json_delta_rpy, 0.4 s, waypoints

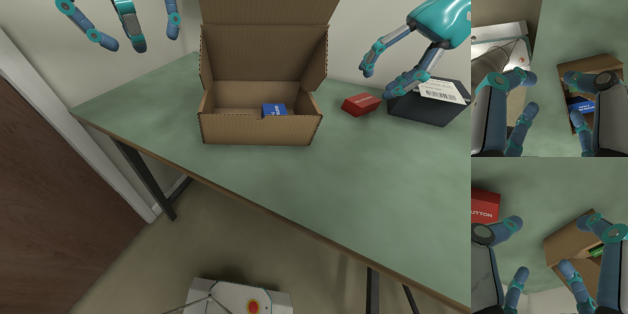R 521 -210 923, 6 39 -92, -21 90 37, 56, tips 0 -46 123, 46 0 123, 0 23 118, -46 0 123. L 396 175 1006, 4 -4 -100, 79 62 1, 43, tips 0 29 122, 27 0 122, 0 -27 122, -47 0 124. Base. Head 8 48. Camera 155 11 1066, 66 9 -74, 14 -99 0

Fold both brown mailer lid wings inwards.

{"right": {"position": {"x": 32.6, "y": 38.9, "z": -16.6}, "rotation": {"roll": 5.8, "pitch": -7.7, "yaw": 13.3}, "grip": 0.71, "thumb": {"thumb_x": 0.0, "thumb_y": -5.2, "thumb_z": 0.0}, "index": {"index_x": 5.3, "index_y": 0.0, "index_z": 0.0}, "middle": {"middle_x": 0.0, "middle_y": 27.8, "middle_z": 5.2}, "ring": {"ring_x": -5.1, "ring_y": 0.0, "ring_z": 0.0}}, "left": {"position": {"x": 31.8, "y": 16.7, "z": 32.3}, "rotation": {"roll": 0.6, "pitch": -1.5, "yaw": 0.6}, "grip": 0.51, "thumb": {"thumb_x": 0.0, "thumb_y": 9.9, "thumb_z": 0.8}, "index": {"index_x": 12.3, "index_y": 0.0, "index_z": 1.5}, "middle": {"middle_x": 0.0, "middle_y": -12.4, "middle_z": 1.5}, "ring": {"ring_x": 7.3, "ring_y": 0.0, "ring_z": -0.3}}, "head": {"pan": 0.1, "tilt": 0.0}}
